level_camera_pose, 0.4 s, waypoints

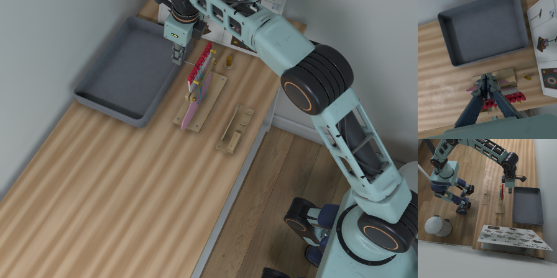R -104 842 673, -18 98 8, 42 0 91, 1. Base. Camera 1825, -2 89 45, 100 3 0
R474711418482598508542500591001 B500500500

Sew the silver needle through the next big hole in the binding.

R449708425467593516542499591000
